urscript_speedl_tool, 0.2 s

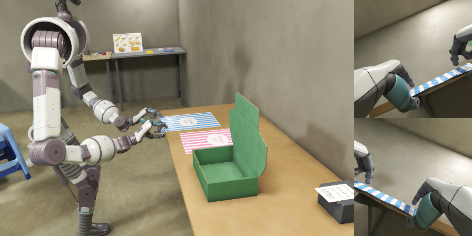R -113 670 1559, 87 37 33, 37 -93 5, 22, tips 22 29 153, 23 87 154, 9 55 93. L -147 671 1746, 93 37 -5, -37 93 -6, 19, tips 21 -30 153, 23 -85 155, 9 -54 93. Base. Camera 666, -2 36 93, 100 5 0

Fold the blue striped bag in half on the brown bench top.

speedl(in_tool([0.005, 0.010, -0.017, 0.00, 0.00, 0.00]), a=5) # right
rq_move(217) # right
set_thumb([0.000, 0.007, 0.000]) # right
set_index([0.000, -0.012, 0.000]) # right
set_middle([0.000, 0.000, 0.000]) # right
speedl(in_tool([0.001, -0.011, -0.018, 0.00, 0.00, 0.00]), a=5) # left
rq_move(226) # left
set_thumb([0.001, -0.019, 0.000]) # left
set_index([-0.001, 0.015, 0.000]) # left
set_middle([0.000, 0.000, 0.000]) # left
set_base([0.000, 0.000, 0.00])
